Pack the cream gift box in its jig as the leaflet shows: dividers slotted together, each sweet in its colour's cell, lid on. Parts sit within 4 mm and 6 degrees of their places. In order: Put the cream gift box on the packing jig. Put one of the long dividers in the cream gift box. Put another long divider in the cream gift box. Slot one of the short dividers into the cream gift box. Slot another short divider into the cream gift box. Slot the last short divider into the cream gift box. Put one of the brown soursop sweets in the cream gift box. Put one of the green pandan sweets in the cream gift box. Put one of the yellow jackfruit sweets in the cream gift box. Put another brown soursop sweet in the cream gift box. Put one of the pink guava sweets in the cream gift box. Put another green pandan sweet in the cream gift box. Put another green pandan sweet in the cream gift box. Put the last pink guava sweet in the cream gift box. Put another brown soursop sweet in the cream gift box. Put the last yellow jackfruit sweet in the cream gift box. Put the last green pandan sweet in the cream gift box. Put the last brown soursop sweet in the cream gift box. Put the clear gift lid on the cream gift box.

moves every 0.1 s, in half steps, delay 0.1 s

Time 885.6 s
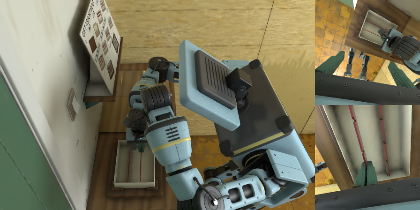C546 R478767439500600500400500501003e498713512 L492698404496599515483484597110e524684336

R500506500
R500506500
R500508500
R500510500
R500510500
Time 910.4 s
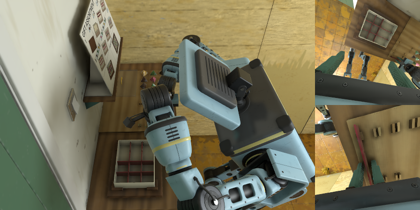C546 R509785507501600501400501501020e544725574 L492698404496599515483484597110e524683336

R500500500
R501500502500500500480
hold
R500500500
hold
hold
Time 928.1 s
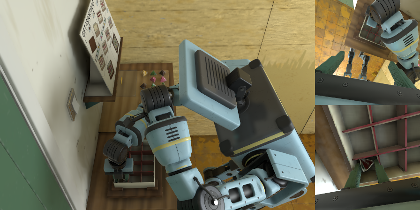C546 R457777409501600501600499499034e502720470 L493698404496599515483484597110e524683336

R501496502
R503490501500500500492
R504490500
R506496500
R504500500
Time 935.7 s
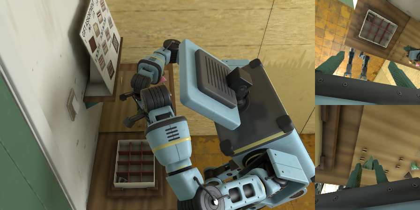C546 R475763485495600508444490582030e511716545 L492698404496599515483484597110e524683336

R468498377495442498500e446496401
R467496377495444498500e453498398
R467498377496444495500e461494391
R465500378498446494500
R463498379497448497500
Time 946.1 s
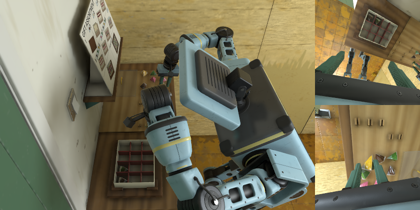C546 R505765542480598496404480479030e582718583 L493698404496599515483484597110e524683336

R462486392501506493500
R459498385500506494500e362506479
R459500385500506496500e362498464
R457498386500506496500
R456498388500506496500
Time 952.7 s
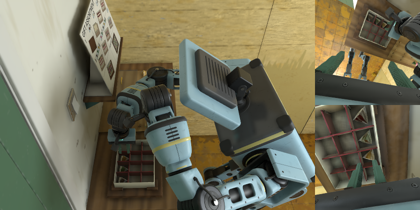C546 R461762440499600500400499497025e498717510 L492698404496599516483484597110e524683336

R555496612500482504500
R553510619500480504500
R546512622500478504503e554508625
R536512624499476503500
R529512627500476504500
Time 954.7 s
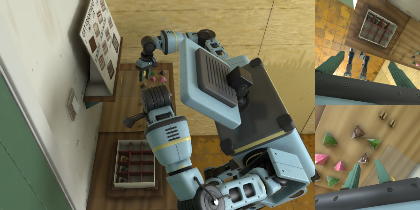C546 R479774564486598484431479431037e563721581 L493698404496599515483484597110e524683335

hold
hold
hold
R502508499500502500500e500514500 Le500508504
R502520499
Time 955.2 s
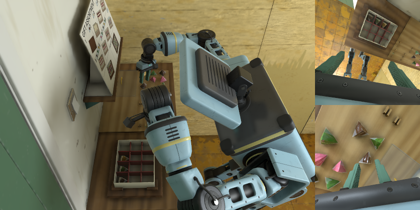C546 R479776564485598485431479431037e563722581 L493698404496599515483484597110e524683336

R502532499502502499500
R499536498
R499534498500502500500
R498522501
hold
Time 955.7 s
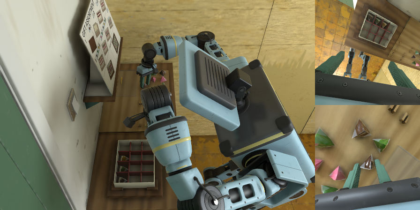C546 R479784564485598486430480432037e563724581 L492698404496599515483484597110e524684336

hold
R502502499499500498489
hold
R500502500500500500500
hold
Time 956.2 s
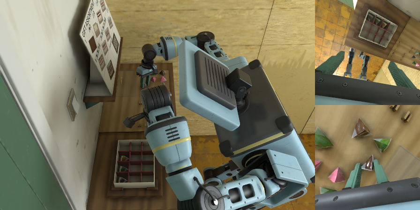C546 R479784564486598486430480432030e563724581 L493698404496599515483484597110e524684336

hold
R500502500500500500495
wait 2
R500488500
R500470500
R500442500
R500422494
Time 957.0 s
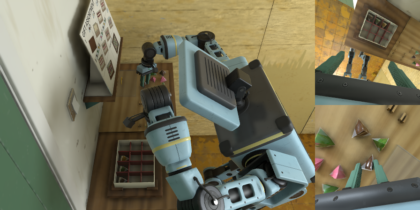C546 R479778564485598486430480432030e563723581 L492698404496599515483484597110e524684336

R499418466501506497500
R498428432503514497500
R502458400503518497500
R510484383503518497500
R520498377502520495500e461500490
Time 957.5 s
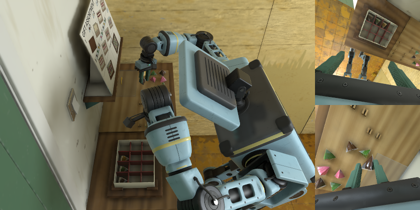C546 R480763544486598490422483440030e557723580 L492698404496599515483484597110e524684336

R527500376500522496500e454504484
R534498378500522496500e446506479
R538500378502522495500e437506474
R534498378502524495500
R531498377500524496500
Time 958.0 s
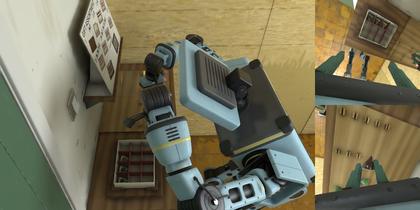C546 R489763511488599495410487458030e541724573 L493698404496599515483484597110e524683336

R520498375500524494500
R503498376501524493500
R482498378502524495500e392500402
R462498382500524496500e405494396
R440498393500522496500
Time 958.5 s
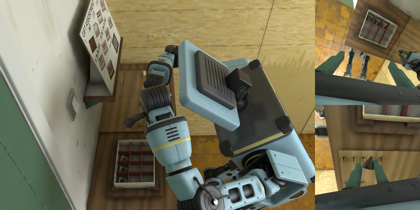C546 R487762478492600499403492479030e514725550 L492698404496599515483484597110e524684336

R424498400500522496500
R412498409498520496500
R406500415499520498500
R407512428499518498500
R419524440499514498500
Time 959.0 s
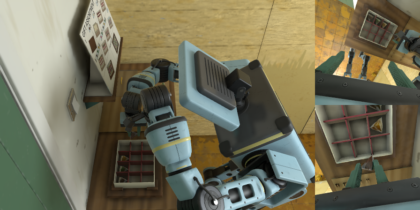C546 R464763454497600500400497497030e499724520 L492698404496599515483484597110e524684336

R449534467498508501500
R478536489499504503500e499508487
R492524501e500502500
Re501502502
R501502502
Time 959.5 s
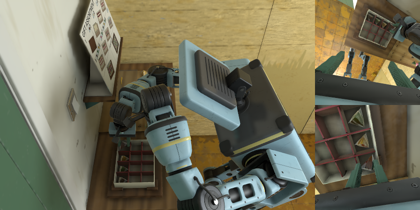C546 R458770449496600500400496502030e498726514 L493698404496599515483484597110e524684336

hold
hold
R499504503
R499510503
R496510502
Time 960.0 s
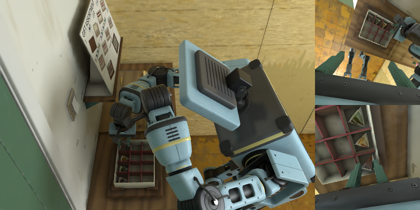C546 R458770449496600500400496501030e498727514 L492698404496599515483484597110e524683336

R496508500
R496508500
R498510501
R498512501
R498514501
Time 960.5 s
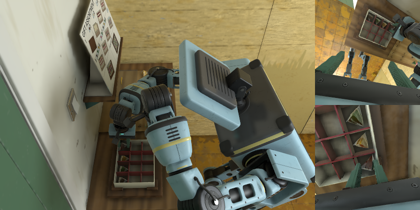C546 R457773449496600500400496501030e498728514 L493698404496599515483484597110e524683336

R500514500
R500516500
R500514500
R500510500
R500510500
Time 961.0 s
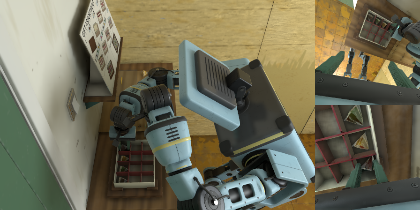C546 R457776449496600500400496501030e499730514 L492698404496599515483484597110e524683336

R500510500500500500510
R500508500
R500500500
hold
hold
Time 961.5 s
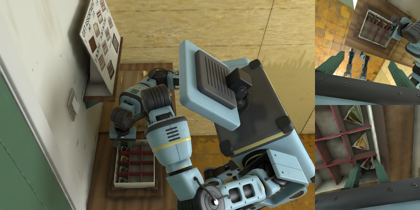C546 R457777449496600500400496501034e499730515 L492698404496599515483484597110e524683336

hold
R500500500500500500497
hold
hold
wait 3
R500498500500500500496
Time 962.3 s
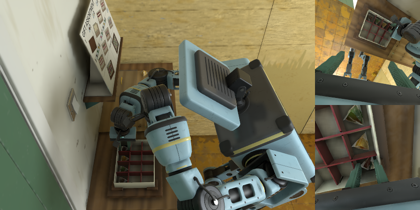C546 R457777449496600500400496501031e499730514 L492698404496599515483484597110e524683336

R502496499499500498500
R504492500500500496495
R506494500
R506498500
hold
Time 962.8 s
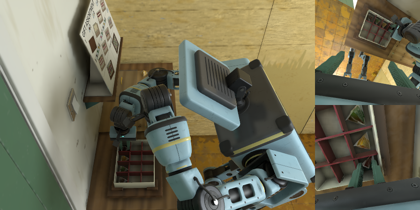C546 R459776449498600500400498501022e499730514 L492698404496599515483484597110e524683336

hold
hold
R500490500
R500478500
R500456500
R506440504500502500500
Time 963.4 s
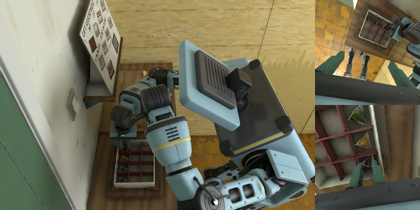C546 R459772449498600500400498501022e498727514 L492698404496599515483484597110e524683336

R531434522501510502500e504464531
R560440545501520502503e514454566
R580466567502526504500e526470589
R590492577500530504504e535494596
R594508585501532502500e543506599
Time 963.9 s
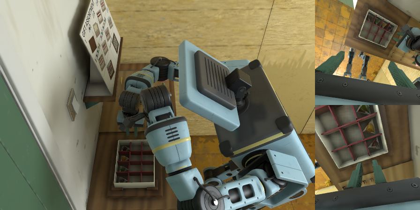C546 R472759460495600501402495517026e503720532 L493698404496599515483484597110e524683336

R588512591501534502500
R579510597502536504500
R570510605503538503503
R556512613503538501500
R540512618503538501500
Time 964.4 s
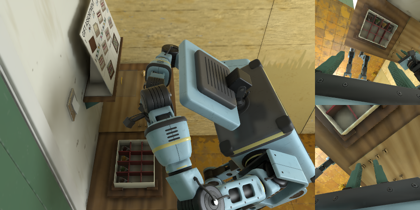C546 R493761486492600504412490547029e521722558 L493698404496599515483484597110e524683336

R521512623503538503500
R505512628504538505503e603496572
R494512626505538502500e595494558
R485510625505538502500e585496543
R478510624505538502500e574500532
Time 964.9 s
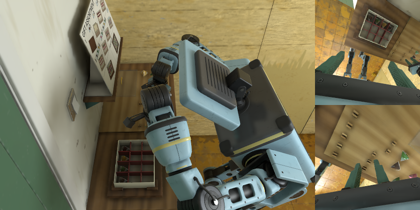C546 R496764519491599511435486575032e547722576 L493698404496599515483484597110e524684336

R478510624505536502503e565496525
R480512623505534502500
R482510624506534504500
R488510624505532502500
R497512623505530502500
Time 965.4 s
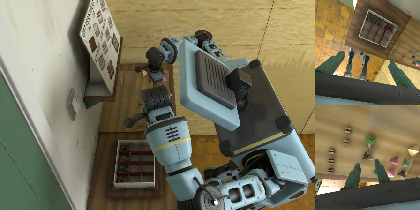C546 R491767553494598517463482591035e562721581 L492698404496599515483484597110e524683336

R504520613505526502500
R509528594503522501503
R508534557503514501500
R503532523
R499520503
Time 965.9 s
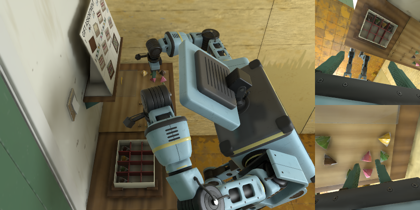C546 R492774576497598521481479596038e569721582 L493698404496599515483484597110e524683336

hold
hold
hold
R502510499500502500500
R502520499
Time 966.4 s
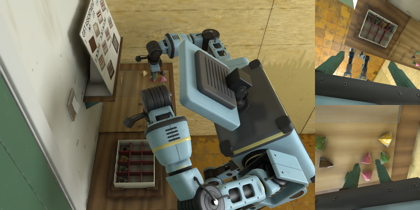C546 R492776576496598521482478596038e569721582 L493698404496599515483484597110e524683336

R500532500
R497538499
R500534500
R500520500
R500508500
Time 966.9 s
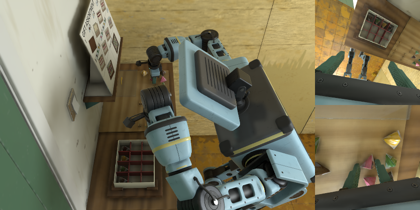C546 R492784576496598521482478596038e568722582 L492698404496599515483484597110e524683336

hold
hold
R500502500500500500488
hold
hold
hold
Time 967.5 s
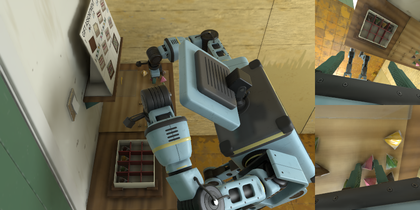C546 R492784576496598521482478596030e568722582 L492698404496599515483484597110e524683336

hold
R500500500500500500495
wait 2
R500488500
R500470500
R500442500
R500420496499498498500
R496418465497492499500
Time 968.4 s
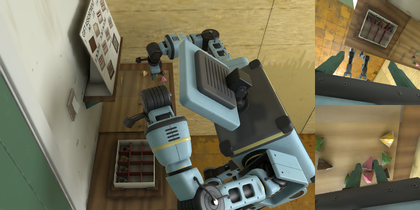C546 R492773576496598521481479596030e569721582 L492698404496599515483484597110e524683336

R491430430497482499500
R485460400497476497500
R482486384495476498500e444502491
R483498375492474497500e437500485
R483498375492474497500
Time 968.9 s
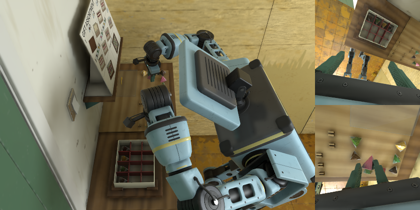C546 R488763550494599516462483591030e556721580 L492698404496599515483484597110e524683336

R485500374494472496500
R485500374494470496500
R483500375492470497500e419502460
R483500375492470497500
R485498374494468496500
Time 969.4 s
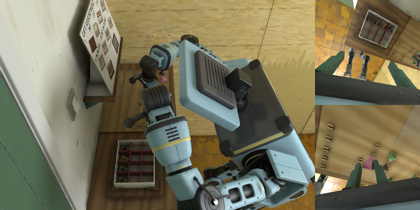C546 R484763516494599508438490578030e534722569 L492698404496599515483484597110e524684336

R485498374493468494500
R485500374493468494500
R486500376494468496500e423498419
R486498376496468495500e431496416
R486498376496468495500e435498406
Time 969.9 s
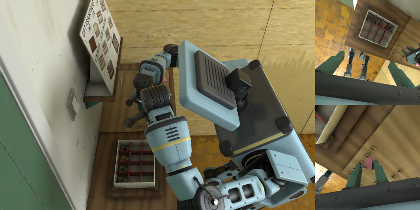C546 R480762482498600502417497556030e512723548 L493698404496599515483484597110e524683336

R486500376495468493500e442500401
R486500376495468493500e447500394
R486498376496470495500e455498391
R486498376496472495500e463494385
R486498376498472494500
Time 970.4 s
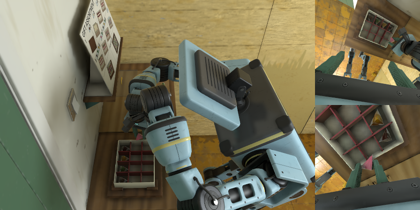C546 R476762448504600499405504530030e499722519 L492698404496599515483484597110e524683336

R484498377498472494500
R484498379498474496500
R485500381498476496500
R485512391498478496500
R487526410499482498500
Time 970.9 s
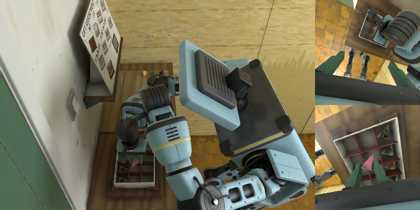C546 R472763416510599500401510506030e498721484 L493698404496599515483484597110e524683336

R491534447499488498500
R495534483e506510482
R496522500
hold
hold
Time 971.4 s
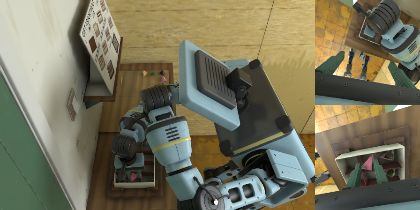C546 R471770409511599500401511501030e500722476 L492698404496599515483484597110e524683336

hold
R501502502
R501502502499500503500
R500504500
R500508500
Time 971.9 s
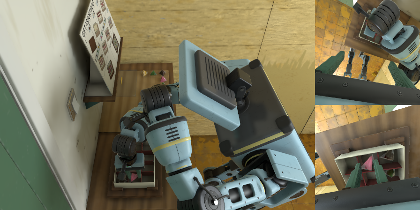C546 R471770409510600500400510501030e500723477 L492698404496599515483484597110e524683336

R500512500
R500512500
R496508500
R494504500
R497502499
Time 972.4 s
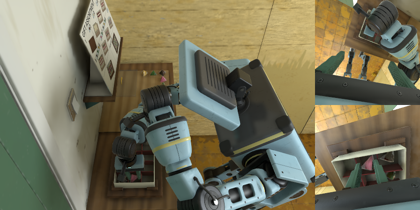C546 R470772409510599500401510501030e500724476 L492698404496599515483484597110e524683336

R500504500
R500506500499500503500
R500508500500500504500
R502510499500500511500
R502510499501500517500
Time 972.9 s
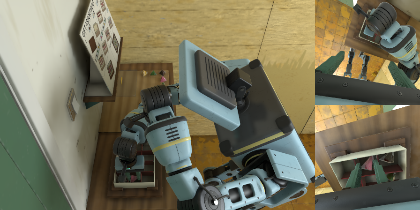C546 R470774408506600500400506501030e500725478 L492698404496599515483484597110e524683336

R501510502501500513500
R501510502500500504500
R500512500
R500512500
R500508500500500500510
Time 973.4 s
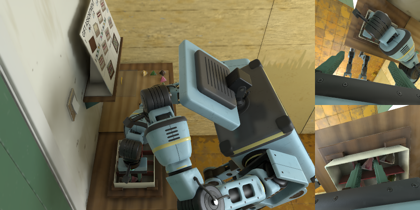C546 R471777409500600500400500501030e500726480 L492698404496599515483484597110e524683336

R500504500
R500498500500500500495
R502494499
R502490499500500500496
R504494500
